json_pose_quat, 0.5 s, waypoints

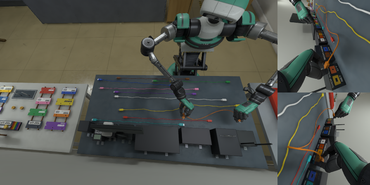R 685 -179 96, 67 -18 -72, 25 97 -1, 3, tips 15 34 124, 16 59 125, 7 45 63, -10 43 56, -22 42 51. L 699 163 99, 69 14 -71, -20 98 0, 3, tips 14 -35 125, 15 -61 126, 7 -45 63, -10 -43 56, -22 -42 51. Base. Camera 906 -398 939, -41 -11 -91, -7 99 -8
{"right": {"position": [0.685, -0.179, 0.096], "rotation": [0.372, 0.114, 0.920, -0.050], "gripper": 0.003, "thumb": [0.015, 0.034, 0.124], "index": [0.016, 0.059, 0.125], "middle": [0.007, 0.045, 0.063], "ring": [-0.010, 0.043, 0.056], "little": [-0.022, 0.042, 0.051]}, "left": {"position": [0.699, 0.163, 0.099], "rotation": [0.376, -0.094, 0.921, 0.038], "gripper": 0.003, "thumb": [0.014, -0.035, 0.125], "index": [0.015, -0.061, 0.126], "middle": [0.007, -0.045, 0.063], "ring": [-0.010, -0.043, 0.056], "little": [-0.022, -0.042, 0.051]}, "base": [0.000, 0.000, 0.000]}

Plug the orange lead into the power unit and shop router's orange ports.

{"right": {"position": [0.705, -0.133, 0.097], "rotation": [0.377, 0.003, 0.926, -0.001], "gripper": 0.000, "thumb": [0.017, 0.049, 0.119], "index": [0.018, 0.043, 0.120], "little": [-0.021, 0.041, 0.052]}, "left": {"position": [0.705, 0.163, 0.100], "rotation": [0.377, -0.002, 0.926, -0.001], "gripper": 0.000, "thumb": [0.015, -0.043, 0.122], "index": [0.016, -0.052, 0.123], "middle": [0.007, -0.045, 0.064], "ring": [-0.011, -0.043, 0.056], "little": [-0.021, -0.041, 0.052]}}
